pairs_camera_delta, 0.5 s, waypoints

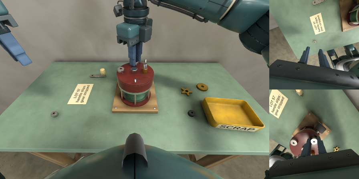R 3 -103 386, 0 70 72, 61 -57 55, 20. L -285 -80 273, 0 70 72, 85 38 -37, 30. Base. Head 0 46. Camera 357, 0 -70 -72

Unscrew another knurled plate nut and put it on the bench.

R: position x=+0 y=+1 z=+1 rotation rx=-0.1 ry=+16.8 rz=+17.0 grip=+10 | L: position x=+0 y=+0 z=+0 rotation rx=+0.0 ry=-0.1 rz=-0.1 | base forward=+0 left=+0 turn_left=+0.0 | head pan=-0.1 tilt=-0.1
